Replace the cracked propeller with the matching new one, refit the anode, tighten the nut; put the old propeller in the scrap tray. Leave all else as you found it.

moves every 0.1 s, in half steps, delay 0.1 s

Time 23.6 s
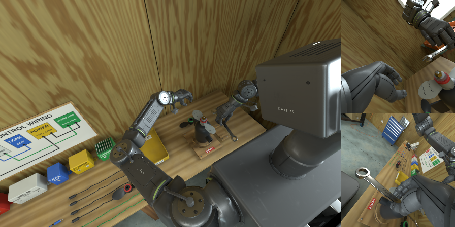C550 R549676374500600500406500465014t512526604i520552606m505552605r492535547l482535543e642618377 L508664404530593523428538441020t513477605i518444605m503444605r490444602l476442592e451631312

R444510424498518501500
R454516461
R465520493
R480516507t500509498r499501499
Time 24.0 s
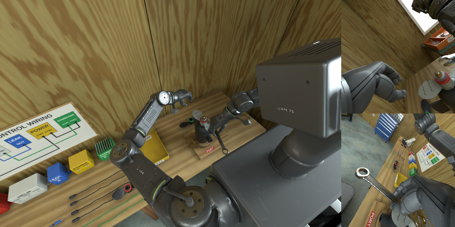C550 R539678362500600500403500475014t512526604i520552606m505552605r492535547l482535543e633623381 L507664403530593523428538441020t513477605i518444605m503444605r490444602l476442592e451631312

R492508506
hold
hold
hold
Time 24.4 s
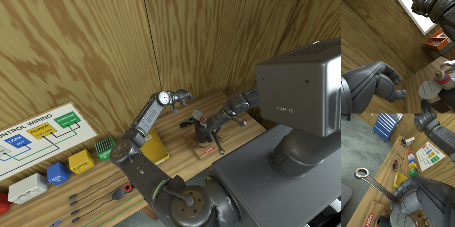C550 R536680363500600499403500476014t512525605i520552606m505552605r491536547l482535543e631624382 L507664404530593523428538441020t513477605i518444605m503444605r490444602l476442592e451631312

R501500504497502502500
R499502513492502506500
R497502517
R493502515
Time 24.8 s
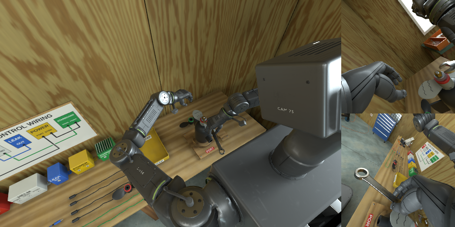C550 R536680364498600497403497476014t512525605i520552606m505552605r491536547l482535543e632624381 L507664403530593523428538441020t513477605i518444605m503444605r490444602l476442592e451631312

R492500513
R493498510
R493498510
R493498508
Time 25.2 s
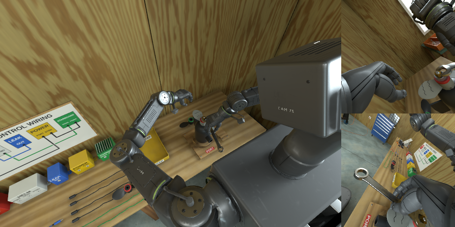C550 R535681367497600496403496477014t512525605i520552606m505552605r491536547l482535543e631624382 L507664404530593523428538441020t513477605i518444605m503444605r490444602l476442592e451631312

R495498506
hold
hold
hold
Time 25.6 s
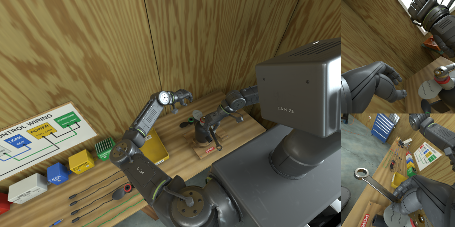C550 R534681368497600496403496477014t512525605i520552606m505552605r491536547l482535543e631624382 L507664404530593523428538441020t513477605i518444605m503444605r490444602l476442592e451631312

hold
R497498500t502516495i499492497m500493497r500500501
R497498502t503524491i498487495m499489495
R500498503500496500500t503526489i498487494m499488494
R504500502500492500500t503526489i498486495m499487494
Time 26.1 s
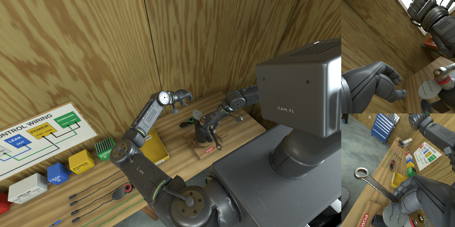C550 R534681369497600496403496477013t512526604i519551605m505552605r491536548l482535543e630624382 L507664404530593523428538441020t513477605i518444605m503444605r490444602l476442592e451631312

R507500500500490500500r500500499
R508500501500490500500i498486495
R508500501500488500500
R511500502500488500500
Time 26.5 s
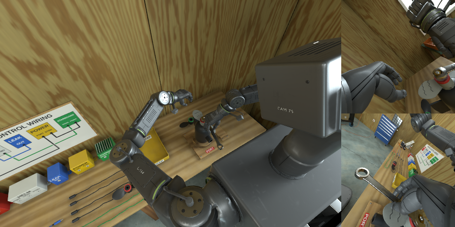C550 R535681369497600496404496471012t512527604i519552606m505552605r491536547l482535543e631624382 L507664403530593523428538441020t513477605i518444605m503444605r490444602l476442592e451631312

R511502502500486500500
R515502504500484500500
R518502504500482500500t502523490i498483493m500485493
R522502506500480500500
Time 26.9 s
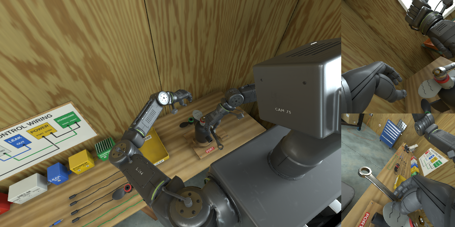C550 R536681370497600495407496463012t513528604i519553606m505553605r491536547l482535543e631624382 L507664403530593523428538441020t513477605i518444605m503444605r490444602l476442592e451631311

R523502508500478500500
R523502508502476499500
R524500509502472499500
R527500513500468497500
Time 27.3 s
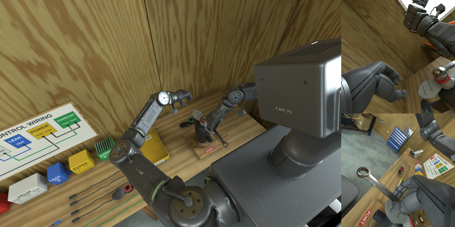C550 R539681371498600495413496451012t513528604i520553606m507553605r491536547l482535543e631624382 L507664403530593523428538441020t513477605i518444605m503444605r490444602l476442592e451631311

R528500514499464498500e489498505
R527500517499460498500e486496508
R526500518500458500500
R524498519500458500500
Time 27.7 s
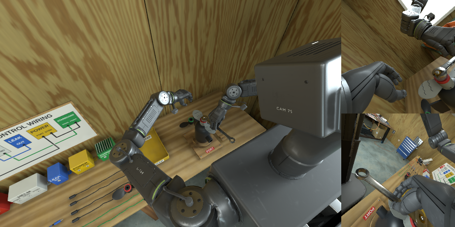C550 R543681374499600495425496434012t512527604i520552605m507552605r491536547l482535543e631623383 L507664404530593523428538441020t513477605i518444605m503444605r490444602l476442592e451631312

R521498519500460500500
R515496517500466500500t503526490i498486495m497487494
R506494508
R499494498502496499500
